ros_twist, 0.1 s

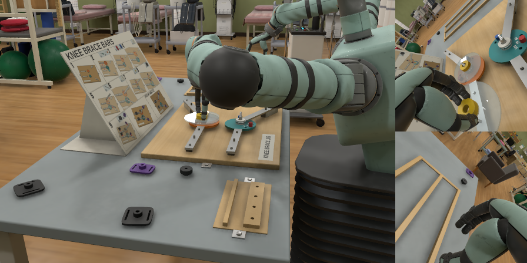R 493 -480 121, 0 0 -100, 100 0 0, 42, tips 13 12 105, 18 67 105, 3 67 105. L 451 161 102, 2 0 -100, -53 85 -1, 23, tips 13 -23 105, 20 -58 105, 5 -59 105. Base. Camera 72 1031 432, 38 -85 -37, -91 -41 -1

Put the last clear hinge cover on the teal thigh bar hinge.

right_twist: {linear: {x: 0.000, y: 0.000, z: 0.000}, angular: {x: 0.00, y: 0.00, z: 0.00}}
right_gripper: {position: 0.042}
right_thumb: {thumb_x: 0.000, thumb_y: 0.000, thumb_z: 0.000}
right_index: {index_x: 0.000, index_y: 0.000, index_z: 0.000}
right_middle: {middle_x: 0.000, middle_y: 0.000, middle_z: 0.000}
left_twist: {linear: {x: -0.078, y: -0.217, z: -0.005}, angular: {x: 0.01, y: -0.01, z: -0.74}}
left_gripper: {position: 0.008}
left_thumb: {thumb_x: 0.000, thumb_y: 0.000, thumb_z: 0.000}
left_index: {index_x: 0.000, index_y: 0.000, index_z: 0.000}
left_middle: {middle_x: 0.000, middle_y: 0.000, middle_z: 0.000}
cmd_vel: {linear: {x: 0.000, y: 0.000}, angular: {z: 0.00}}
